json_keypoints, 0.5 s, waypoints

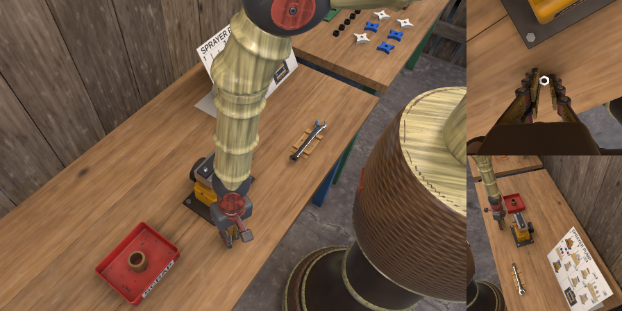R 478 131 20, 1 0 -100, -71 -71 0, 16. Camera 354 503 902, 18 -58 -80, -96 -29 0
{"arm": {"points": [476.7, 131.0, 139.8, 490.4, 143.6, 19.9, 464.8, 118.0, 19.8]}}

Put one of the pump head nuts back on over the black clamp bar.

{"arm": {"points": [476.6, 129.1, 184.5, 484.2, 137.0, 64.6, 471.4, 121.2, 64.4]}}
